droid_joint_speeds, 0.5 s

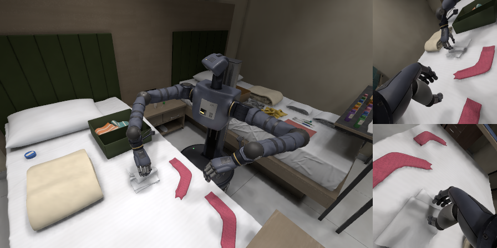R joints 91 23 -101 66 112 -59 -39, 624 -75 661, -5 -17 -98, 25 95 -17, 37, tips 16 25 123, 21 75 125, 4 78 125, -12 79 122, -28 81 109. L joints 107 74 -100 103 116 -52 -28, 531 290 801, 11 -13 -99, -62 76 -17, 38, tips 15 -20 124, 21 -73 125, 4 -73 125, -13 -74 122, -27 -76 109. Torso joints 415. Base. Camera 1055 478 1437, -68 -47 -56, -60 79 7

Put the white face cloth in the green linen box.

[0.01, -0.41, -0.17, -0.40, -0.12, -0.28, 0.16, 0.49, 0.000, 0.000, 0.000, 0.000, 0.000, 0.000, 0.000, 0.000, 0.000, 0.000, 0.000, 0.000, 0.000, 0.000, 0.000, 0.00, 0.00, 0.00, 0.00, 0.00, 0.00, 0.00, 0.60, 0.000, 0.000, 0.000, 0.000, 0.000, 0.000, 0.000, 0.000, 0.000, 0.000, 0.000, 0.000, 0.000, 0.000, 0.000, -0.001, 0.000, 0.000, 0.000]
